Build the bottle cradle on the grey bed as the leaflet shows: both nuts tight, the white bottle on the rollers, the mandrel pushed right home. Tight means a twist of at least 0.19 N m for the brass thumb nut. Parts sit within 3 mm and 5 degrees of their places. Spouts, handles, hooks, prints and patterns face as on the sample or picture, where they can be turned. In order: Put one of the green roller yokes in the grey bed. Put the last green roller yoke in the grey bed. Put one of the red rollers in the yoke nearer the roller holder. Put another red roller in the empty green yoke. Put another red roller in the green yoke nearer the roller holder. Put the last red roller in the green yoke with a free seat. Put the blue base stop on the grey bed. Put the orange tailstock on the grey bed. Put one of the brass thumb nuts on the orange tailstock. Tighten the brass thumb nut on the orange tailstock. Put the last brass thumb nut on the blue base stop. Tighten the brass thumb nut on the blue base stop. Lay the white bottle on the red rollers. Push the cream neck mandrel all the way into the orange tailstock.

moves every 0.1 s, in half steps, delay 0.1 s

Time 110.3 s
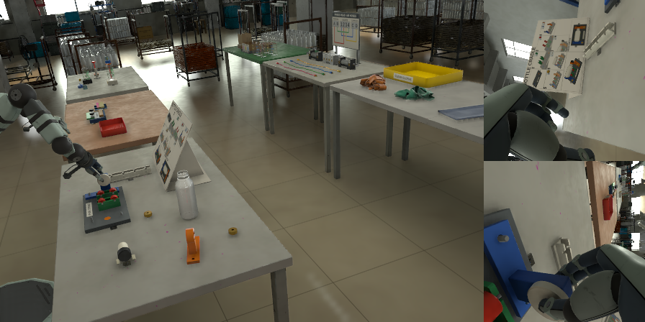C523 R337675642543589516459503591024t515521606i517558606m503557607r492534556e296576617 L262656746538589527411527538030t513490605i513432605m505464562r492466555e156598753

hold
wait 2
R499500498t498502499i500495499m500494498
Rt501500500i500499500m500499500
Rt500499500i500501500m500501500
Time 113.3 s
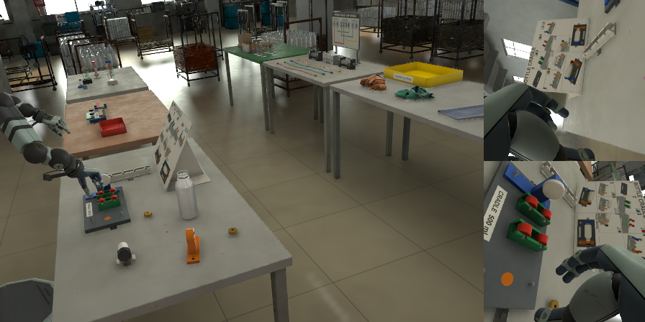C523 R353662584523597494524500597044t513511605i520567606m505568605r492534556e293575582 L262656745538589527411527538030t513490605i513432605m505464562r492466555e156598753

hold
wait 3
R497496503
hold
hold
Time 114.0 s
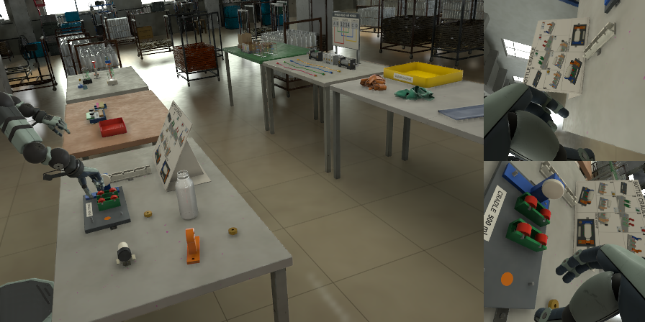C523 R353662585523597494524500597044t513511605i520567606m505568605r492534556e293574583 L262656745538589527411527538030t513490605i513432605m505464562r492466555e156598753

hold
hold
B499496501
B497490504
B496483506
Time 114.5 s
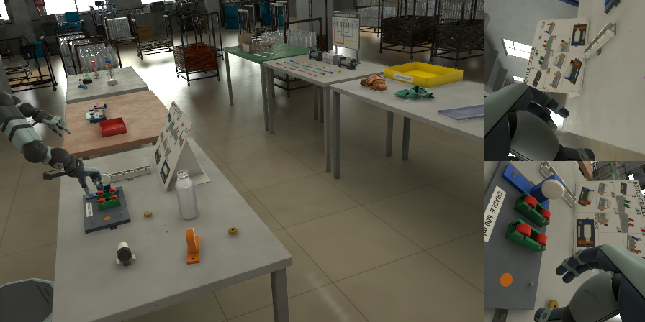C523 R353662585523597494524501597044t513511605i520567606m505568605r492534556e293574582 L262656745538589526411527538030t513490605i513432605m505464562r492466555e156598752

R500502494500500500500 B494476508
B492469511
B490463513
B489457515
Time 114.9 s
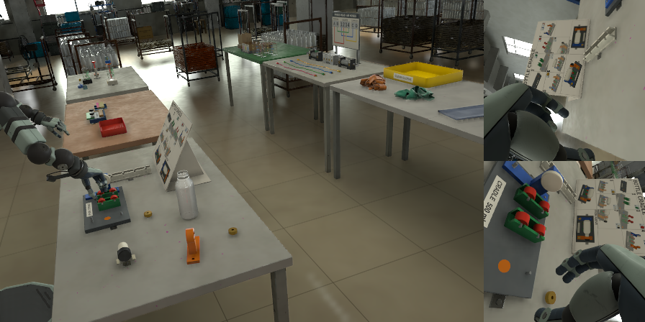C523 R358662580523597494522501598044t513511605i520567606m505568605r492534556e299574576 L264656738537589527410527536030t513490605i513432605m505464562r492466555e157598742

B488452517
B488447518
B487443519
B485440521
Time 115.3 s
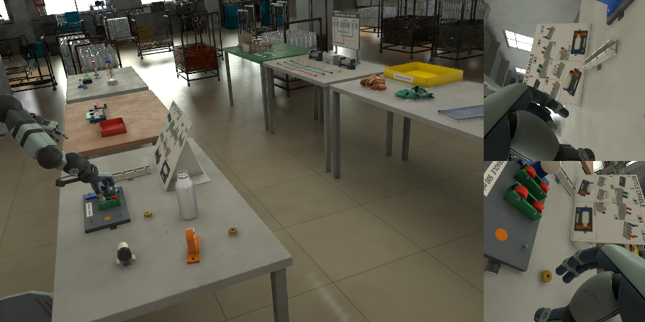C523 R371662569524597495517501599044t513511605i520567606m505568605r492534556e312574562 L268656722536589529409527531030t513490605i513432605m505464562r492466555e162598721

B484437522
B484435523
B484434523
B484433523
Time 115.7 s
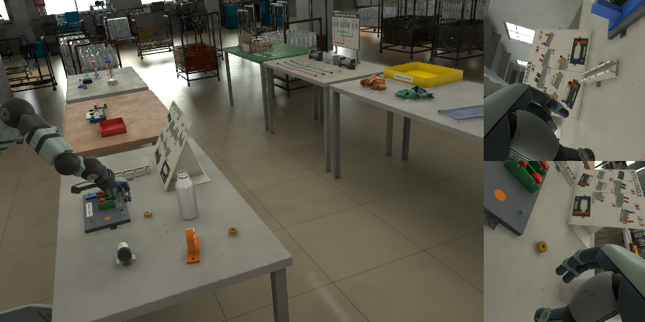C523 R388662556524597497510501599044t513511605i520567606m505568605r492534556e329574545 L275656702534589532407527525030t513490605i513432605m505464562r492466555e169598694

B485433523
B485434523
B485437522
B485439521
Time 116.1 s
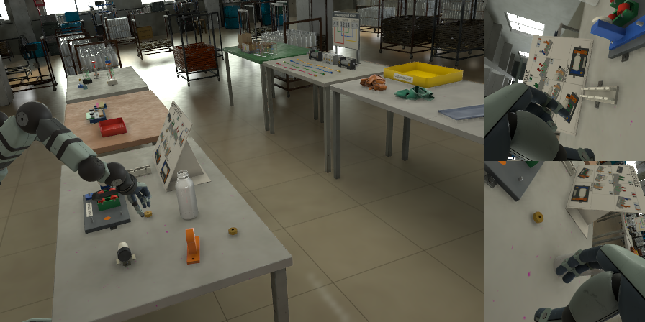C523 R408662544524597499503501600044t513511605i520567606m505568605r492534556e350574529 L285656681531589534405527518030t513490605i513432605m505464562r492466555e179598665

B486442520
B486446519
B488451517
B489456516
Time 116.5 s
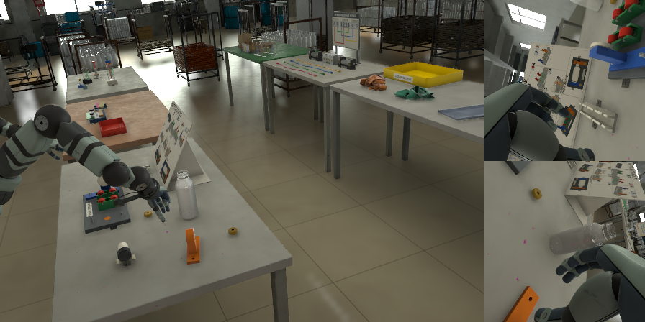C523 R425662534524597500497501600044t513511605i520567606m505568605r492534556e368574516 L294656663529589536404526512030t513490605i513432605m505464562r492466555e189598641

B490461514
B492467511
B494474509
B495481507
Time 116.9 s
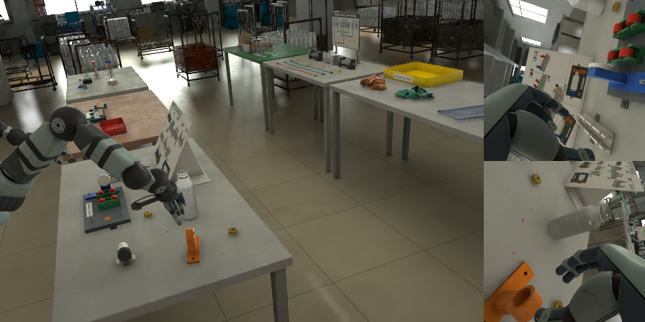C523 R437662528524597501492501600044t513511605i520567606m505568605r492534556e381574507 L301656651528589537404526508030t513490605i513432605m505464562r492466555e197598625

B496487504
B498494502
hold
hold
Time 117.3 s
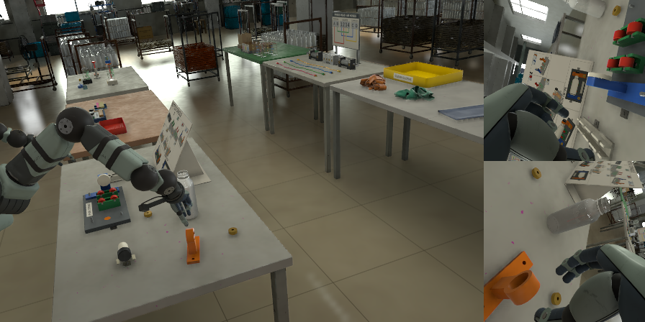C523 R442662526524597502491501600044t513511605i520567606m505568605r492534556e386574504 L303656647527589538404526507030t513490605i513432605m505464562r492466555e200598619

hold
hold
hold
hold
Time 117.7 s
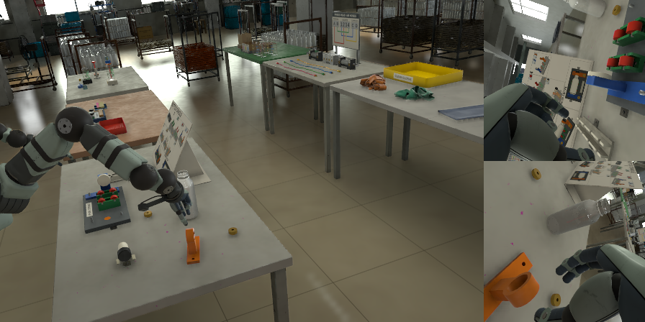C523 R441662526524597501491501600044t513511605i520567606m505568605r492534556e386574504 L303656648527589538404527507030t513490605i513432605m505464562r492466555e200598619

hold
hold
R497506503t500498500i500503500m500503500
R496516506t500494500i500506500m500506500
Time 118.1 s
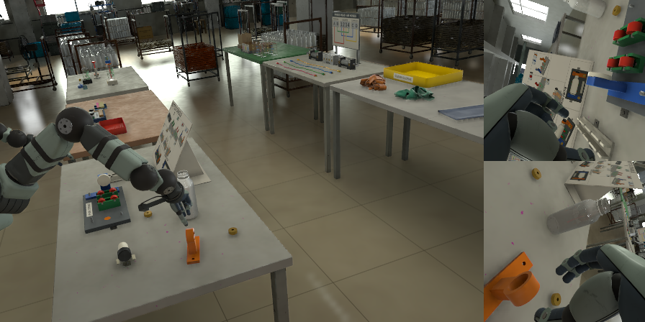C523 R441662526524597502491501600044t513511605i520567606m505568605r492534556e386574504 L303656648527589538404527507030t513490605i513432605m505464562r492466555e200598619

R495524510t500493500i500507500m500507500
R495526512i500505500
R497522509
R496516508
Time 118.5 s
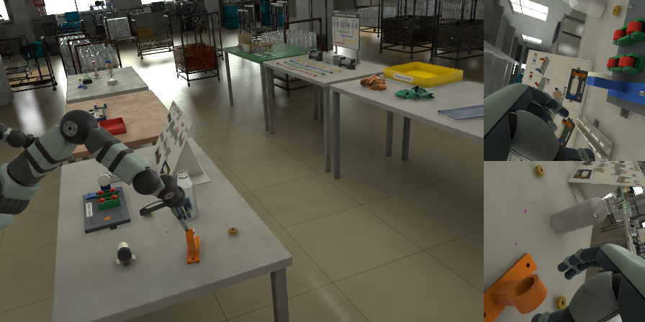C523 R441668529524597502491501600057t513505605i520574606m506574605r492534556e387577506 L303656648527589538404527507030t513490605i513432605m505464562r492466555e200598619

R497508503
R496500499500498500500
R497498499
hold
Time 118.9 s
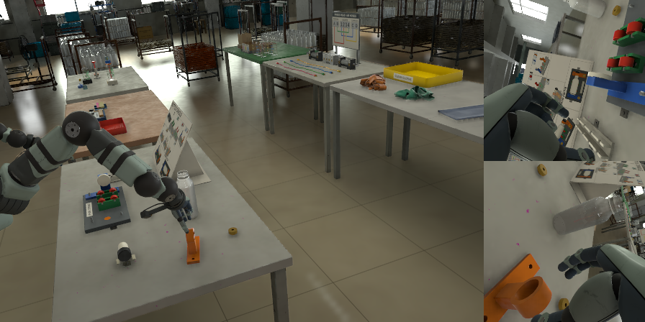C523 R441670529524597502490501600058t513504605i520575606m506575605r492534556e388578507 L303656648527589538404527507030t513490605i513432605m505464562r492466555e200598619

hold
R499504498
R502512499
R504522499
R503530497500498500500
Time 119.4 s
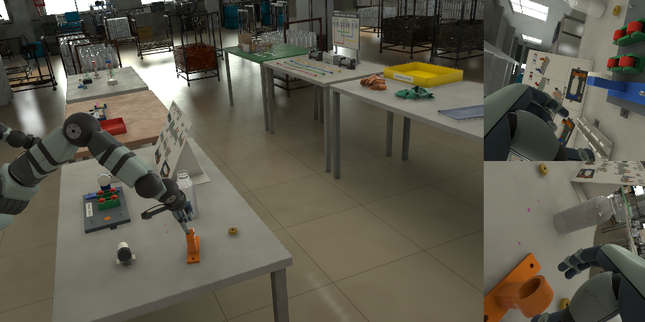C523 R441671529524597502490501599058t513504605i520575606m506575605r492534556e389579506 L303656648527589538404527507030t513490605i513432605m505464562r492466555e200598619

R501532497
R499530498
R497520499
R497510499
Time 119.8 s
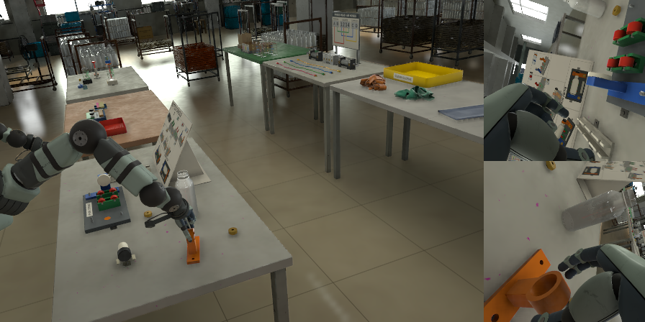C523 R442678529523597502489501599058t513504605i520575606m506575605r492534556e392584506 L303656648527589538404527507030t513490605i513432605m505464562r492466555e200598619

R497504499
hold
hold
Rt501506500i497494500m498494500
Rt502515500i498485500m498487500
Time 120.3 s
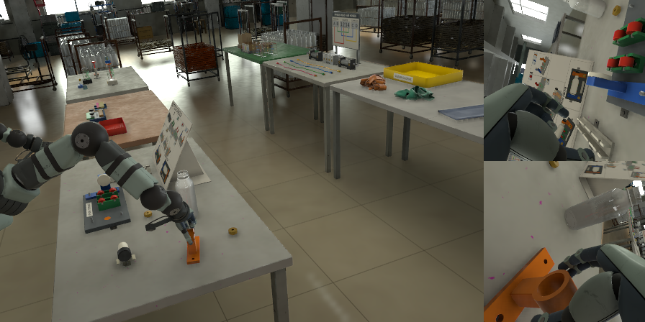C523 R442680529523597502489501599058t513504605i520575606m506575605r492534556e392585506 L303656648527589538404527507030t513490605i513432605m505464562r492466555e200598619

Rm498487500
Rt501510500i499490500m499489500
Rt501513499i499487499m500487499
Rt501518498i499486498m500486498
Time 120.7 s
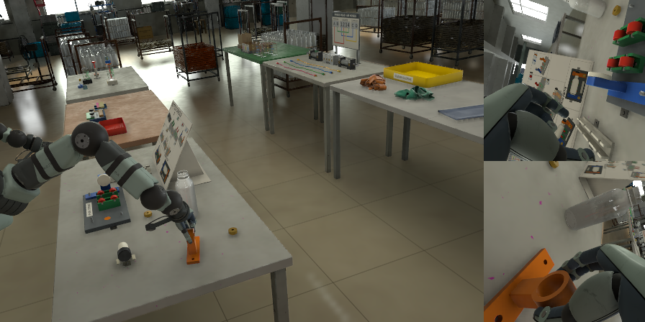C523 R442680529523597502489501599041t514511605i518565606m503565606r492534556e392585506 L303656648527589538404527507030t513490605i513432605m505464562r492466555e200598619

Ri500488498m500486496
Rt501520497
Rt500520497i500490498
hold
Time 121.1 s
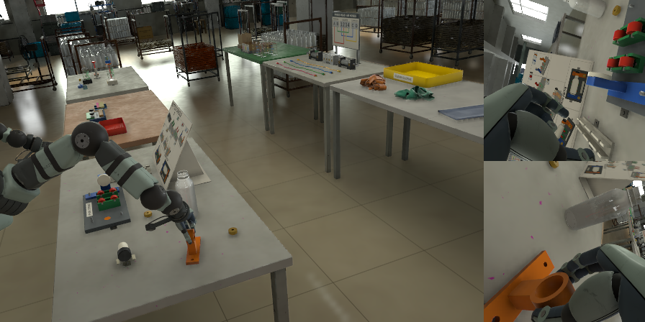C523 R442680529523597502489501599040t516510606i518562606m502562607r492534556e392585506 L303656648527589538404527507030t513490605i513432605m505464562r492466555e200598619

hold
R497490499
R496480501
R486468509502494499500
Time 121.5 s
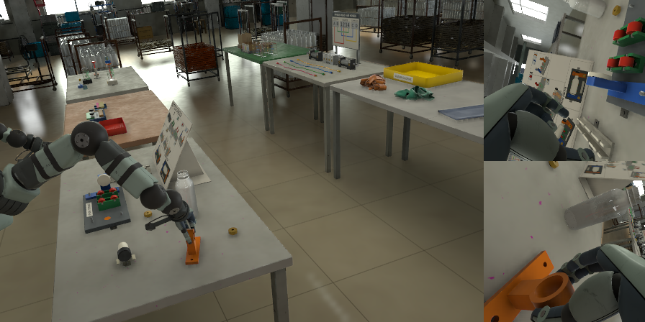C523 R442679529523597502489501599040t516509605i518562606m502561606r492534556e392585506 L303656648527589538404526507030t513490605i513432605m505464562r492466555e200598619

R474462517502484499500
R455460531500474500500
R440466541500464500500
R427478553500454500500
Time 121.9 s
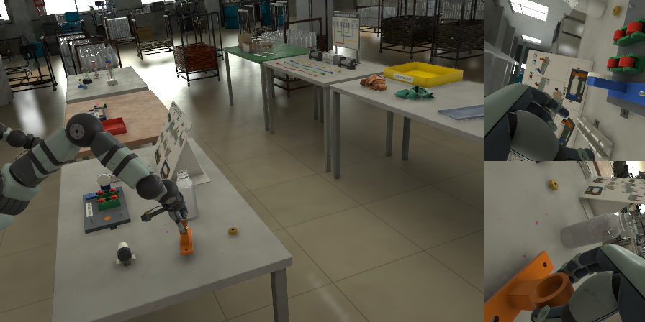C523 R435672534523597506475501597040t516509605i518562606m502561606r492534556e389580509 L303656648527589538404526507030t513490605i513432605m505464562r492466555e200598619

R416488559500448500500
R413492562500446500500
R413492562500446500500
R415492561500446500500
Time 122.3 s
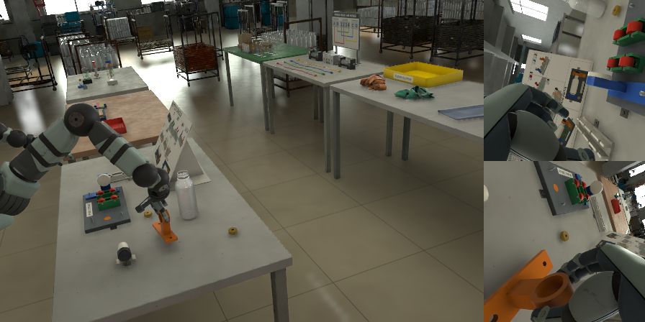C523 R417670548519597514439501579040t516509605i518562606m502561606r492534556e385576520 L303656648527589538404526507030t513490605i513432605m505464562r492466555e200598619

R415492561501446502500
R414492559501446502500e473490540
R415492561500446500500e469488540
R415490561500446500500
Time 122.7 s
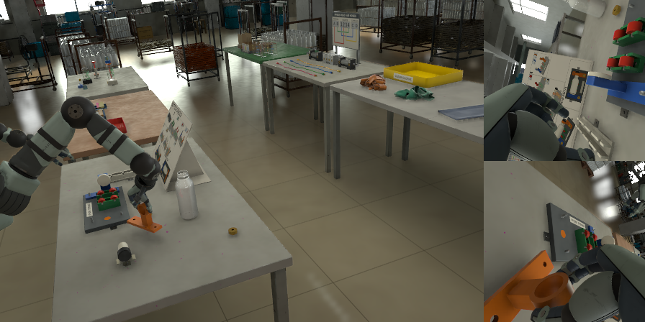C523 R398669562511597521412500548040t516509605i518562606m502561606r492534556e378574531 L303656648527589538404526506030t513490605i513432605m505464562r492466555e200598619

R415492561500446500500
R417492563500446500500
R417492561501446502500e466506545
R415492561501448502500e469506535
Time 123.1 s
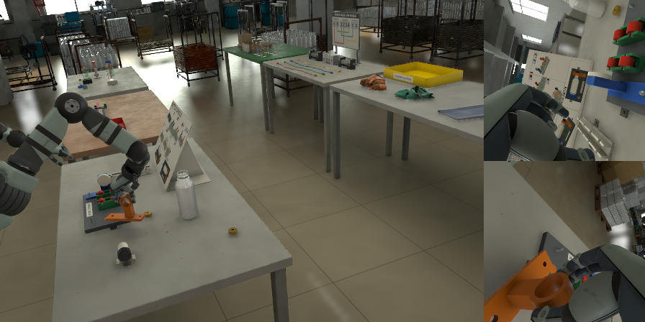C523 R379668576502597523400500507040t516509605i518562606m502561606r492534556e369573543 L303656648527589538404527506030t513490605i513432605m505464562r492466555e200598619

R419492560502448499500e468510538
R425492554502452499500
R437494546501460502500
R455496531501472502500
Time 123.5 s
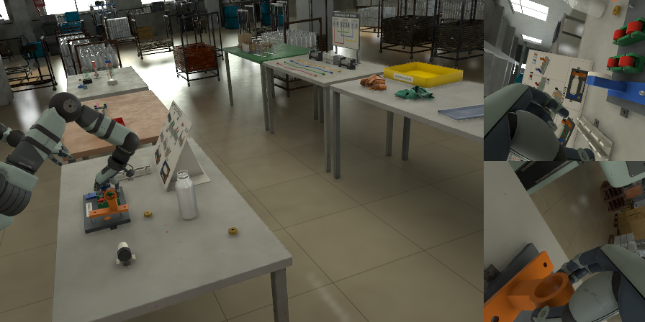C523 R361667589493597522405500469040t516509605i518562606m502561606r492534556e361574552 L303656648527589538404527507030t513490605i513432605m505464562r492466555e200598619

R474496517500484500500
R487496506500492500500
hold
hold
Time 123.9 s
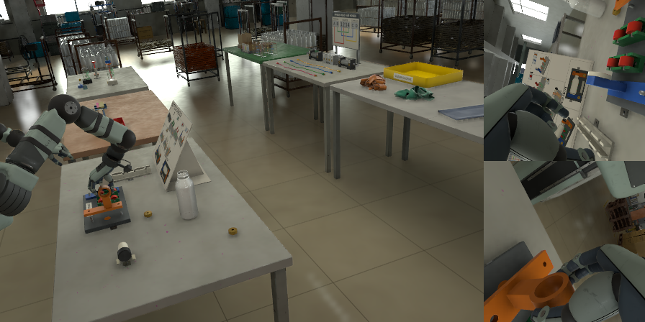C523 R356667593490597521409499459040t516509605i518562606m502561606r492534556e358577556 L303656648527589538404527507030t513490605i513432605m505464562r492466555e200598619

hold
hold
hold
R501498496
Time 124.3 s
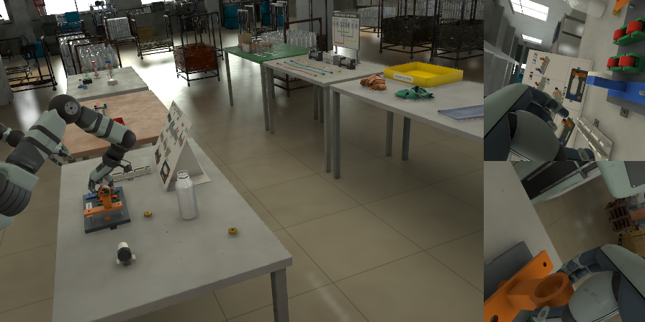C523 R356667593490597521409499459040t516509605i518562606m502561606r492534556e358577556 L303656648527589538404527507030t513490605i513432605m505464562r492466555e200598619

hold
hold
hold
R501498496
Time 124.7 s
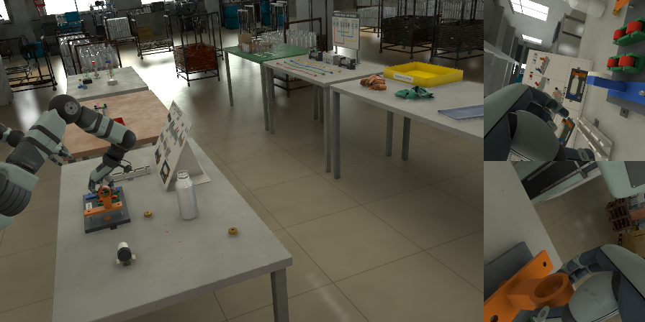C523 R356667593490597521409499459040t516509605i518562606m502561606r492534556e358577556 L303656648527589538404527507030t513490605i513432605m505464562r492466555e200598619

R501502496503498501500
R503504497
R503506497504498501500
R503508497
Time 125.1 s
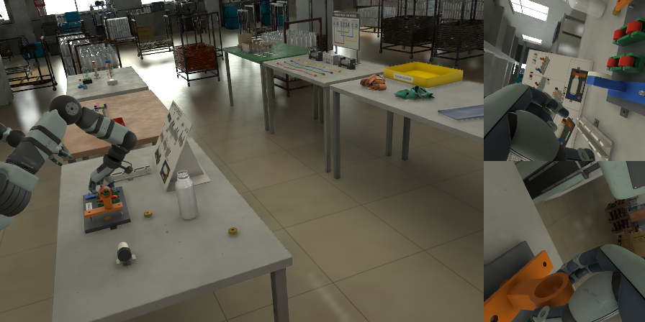C523 R357668592489597522409499458040t516509605i518562606m502561606r492534556e359578556 L303656648527589538404527507030t513490605i513432605m505464562r492466555e200598619

R501508496
R499508496
R499508496
R501508497
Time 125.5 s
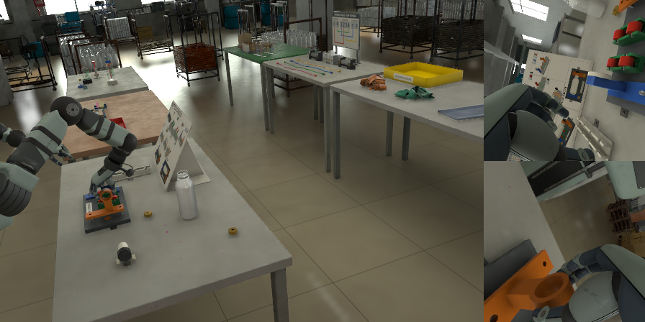C523 R357670592489597523409500458040t516509605i518562606m502561606r492534556e359579557 L303656648527589538404527507030t513490605i513432605m505464562r492466555e200598619

R501508497
R499508496
R499508496
R499508496
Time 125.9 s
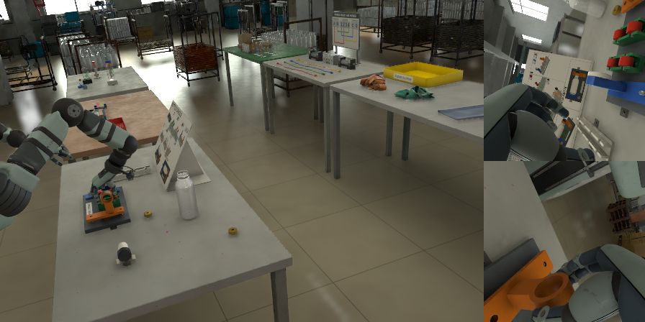C523 R357673592489597523409500458040t516509605i518562606m502561606r492534556e359580558 L303656648527589538404527507030t513490605i513432605m505464562r492466555e200598619

R501508497
R501508497
R499508498
R499506496
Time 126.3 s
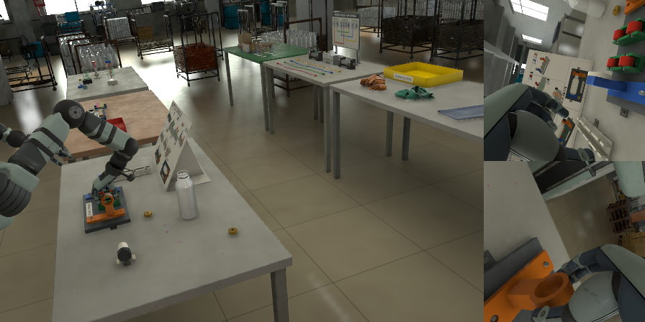C523 R357675592489597523409500458040t516509605i518562606m502561606r492534556e359582559 L303656648527589538404527507030t513490605i513432605m505464562r492466555e200598619

R499504496
R499502496
R499500498
hold
hold
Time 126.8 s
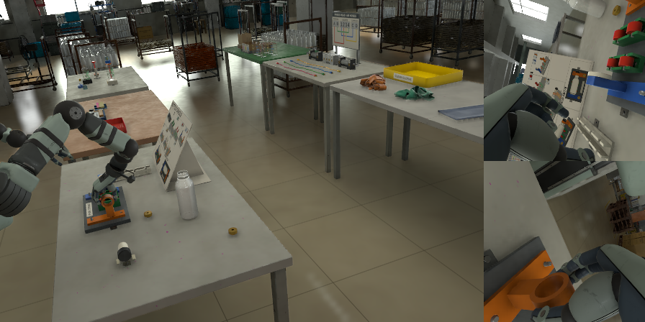C523 R357676592489597523409500458040t516509605i518562606m502562606r492534556e359582559 L303656648527589538404527507030t513490605i513432605m505464562r492466555e200598619

Rt499515498i500493498m501491497
Rt500505500i500498500m500497499
Rt500499500i500501500m500501500
hold
Ri500501500m500501500
R501498497t500499500i500501500m500501500
R501494496t500497500i500503500m499503500
R499488496t499494499i500508499m500508499
R499480498t498492499i501512499m502512499
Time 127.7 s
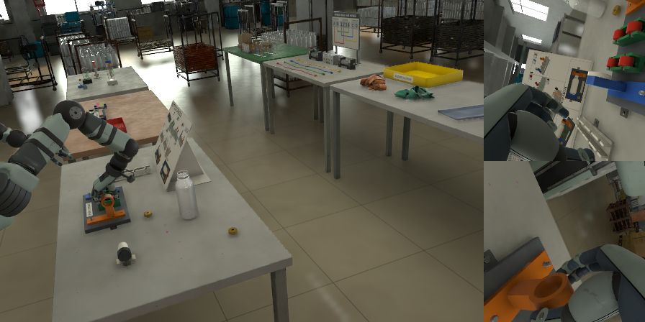C523 R357675592489597523409500458047t516506605i518565606m502565606r492534556e359582559 L303656648527589538404527507030t513490605i513432605m505464562r492466555e200598619

R499474498t497495499i501509499m503509499
R501476497t498499500i502504500
R501484496
R499492498t499503500m501500500
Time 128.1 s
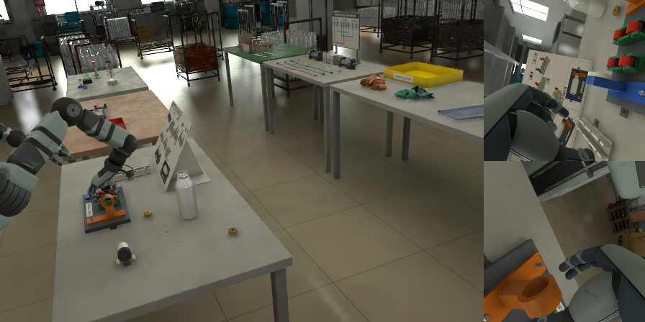C523 R357671592489597523409500458062t514500605i519575605m505575605r492534556e359579557 L303656648527589538404527507030t513490605i513432605m505464562r492466555e200598619

Rt499503500
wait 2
Rt500501500
Rt500499500i499502500m500495499
Rt500495500i497507500m499481492
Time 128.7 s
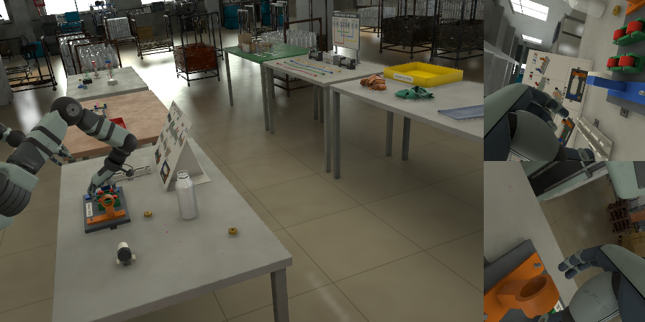C523 R357670592489597523409500458059t513503605i520575606m505575605r492534556e359579557 L303656648527589538404527507030t513490605i513432605m505464562r492466555e200598619

Rt500489499i495511499m499465474
Rt500488499i494511498m500468462
Rt500491498m501482467
Rt500495499m501495481
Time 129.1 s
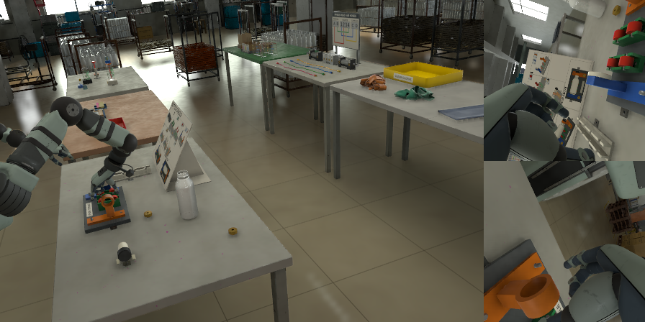C523 R357670592489597523409500458058t513492604i514587604m504538574r492534556e359579557 L303656648527589538404527507030t513490605i513432605m505464562r492466555e200598619

hold
Ri500501500
hold
hold
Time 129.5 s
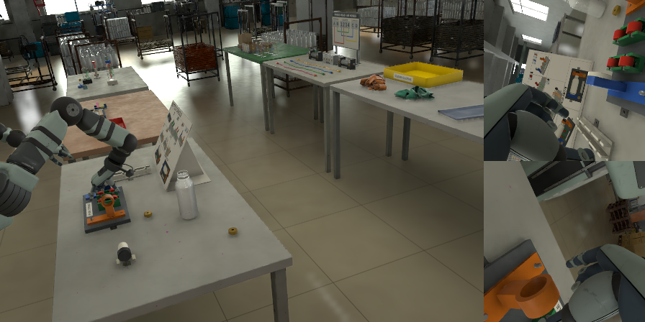C523 R357670592489597523409500458061t513489603i513589604m505537563r492534556e359579557 L303656648527589538404527507030t513490605i513432605m505464562r492466555e200598619

R508488493500506500500t500502501i500494502
R520476489500514500500t500505501i500490501
R533460485498524501500t500508501i500489501
R546446481496532499500t500510501i500489500
